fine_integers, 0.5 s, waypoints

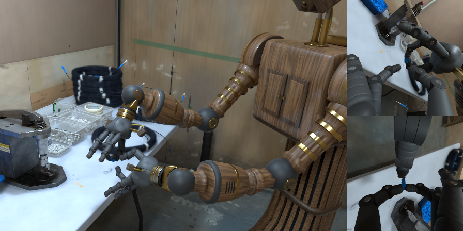R 757 -96 874, 46 40 -80, 62 50 61, 2, tips 0 -13 128, 23 79 145, 0 7 131, -23 78 145. L 726 -59 877, 46 -87 -17, -46 -40 79, 18, tips 0 19 145, 23 -100 132, 0 -17 146, -23 -100 132. Camera 964 752 1381, -42 -83 -36, -90 42 7
75706,-9623,87361,11730,24920,8502,215,0,-1273,12803,2303,7876,14499,0,712,13050,-2303,7769,14547,72552,-5936,87695,18082,-1359,8118,1764,0,1870,14454,2303,-9952,13192,0,-1664,14647,-2303,-9952,13192

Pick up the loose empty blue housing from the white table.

75921,-9528,87403,11759,24914,8507,0,0,-736,12520,2303,7841,14516,0,-249,12483,-2303,7751,14556,73531,-6947,87603,18084,-1355,8119,1827,0,1872,14441,2303,-10353,12796,0,-1667,14700,-2303,-10353,12796
